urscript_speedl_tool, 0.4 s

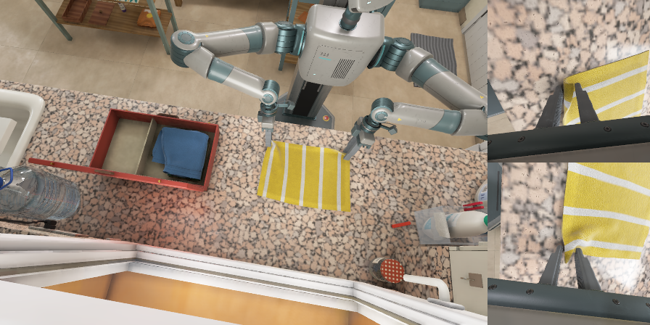R 123 1060 454, 8 93 -35, -17 -34 -93, 26. L 464 1060 393, -17 94 -31, -16 -34 -93, 26. Base. Camera 1987, 1 95 32, 100 -1 0

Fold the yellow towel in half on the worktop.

speedl(in_tool([-0.001, -0.034, -0.030, 0.29, -0.11, 0.03]), a=5) # right
rq_move(195) # right
speedl(in_tool([0.000, -0.028, -0.028, 0.30, 0.09, -0.02]), a=5) # left
rq_move(195) # left
set_base([0.000, 0.000, 0.000])
